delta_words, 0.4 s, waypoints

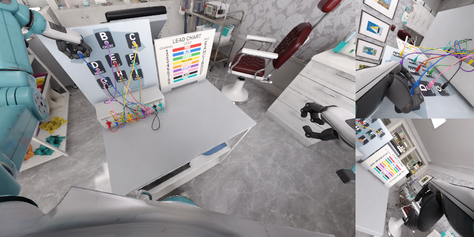R 407 311 231, 6 81 59, -15 -58 80, 13, tips 18 27 107, 18 67 107, 7 43 74. L -413 241 526, -19 93 31, -86 -1 -52, 2, tips 20 -34 106, 19 -57 107, 7 -46 63. Base. Head 9 52. Camera 598, 0 79 62, 100 0 0

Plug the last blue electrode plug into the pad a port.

R left 1 away 1 tipaway 0 open 1t500501500i500500500m500500500 L left 6 up 2 away 4 tipaway 2 cw 1 tipleft 1 close 2t500482491i504517489m500500500 B500500500 E500500
